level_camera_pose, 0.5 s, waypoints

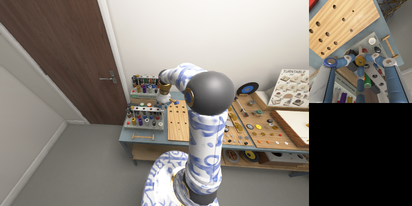R 57 553 452, 0 100 0, -93 0 -36, 31, tips 0 -24 147, 20 11 146, -20 12 146. Base. Head 3 48. Camera 1613, 0 74 67, 100 0 0
R514638363500600500407500464031t500500500i500500500m500500500 B500500500 E500500

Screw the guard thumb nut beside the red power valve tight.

R514638363500600500436500423031m500499500
